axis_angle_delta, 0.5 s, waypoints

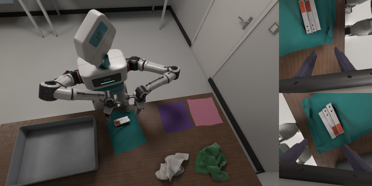R 324 -26 895, 0 0 -100, 79 -61 0, 118. L 348 158 893, -1 -7 -100, -100 8 1, 60. Base. Camera 752 -38 1888, -46 23 -86, 35 93 6

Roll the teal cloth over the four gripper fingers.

right position: 1.0 2.2 -0.6; rotation: -0.01 0.00 -1.00 21.1; gripper: 12.1
left position: -0.1 1.4 -0.4; rotation: -0.62 0.19 0.76 2.8; gripper: 5.5
base: 0.0 0.0 0.0
